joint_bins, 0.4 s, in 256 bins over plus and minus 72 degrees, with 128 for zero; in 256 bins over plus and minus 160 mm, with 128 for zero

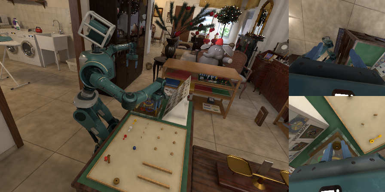R joints 73 42 -71 93 -102 97 97, 499 -206 105, 0 3 -100, -75 -66 -2, 27. L joints 142 88 -119 128 -74 107 110, 299 360 240, 0 0 -100, 92 -38 0, 86. Torso joints 367. Base. Camera 281 -1164 714, 10 88 -47, 99 -7 9

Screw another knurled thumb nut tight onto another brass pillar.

124 127 133 128 125 131 213 0 128 128 128 128 128 128 128 199 128 128 128 128
